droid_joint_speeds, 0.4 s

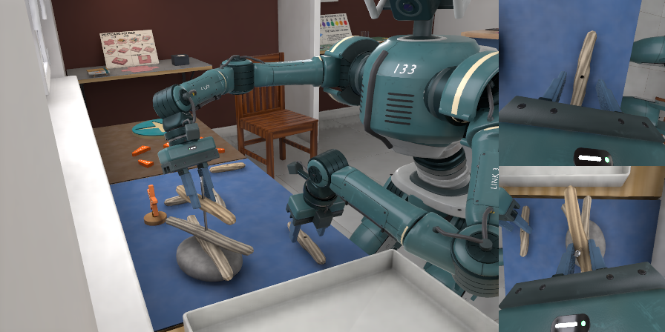R joints 91 17 -91 64 -66 77 -62, 548 -9 154, -11 41 -90, 96 27 1, 25. L joints 48 37 -67 124 -113 79 -16, 328 29 39, -3 -43 -90, -100 5 1, 56. Torso joints 321. Base. Camera 743 766 538, -33 -87 -37, -93 38 -5

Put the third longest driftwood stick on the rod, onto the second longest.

[-0.18, -0.03, -0.05, -0.05, -0.09, -0.15, -0.08, 0.89, -0.06, -0.06, -0.07, -0.09, -0.11, -0.07, -0.03, 0.85, 0.000, 0.000, 0.000, 0.000]
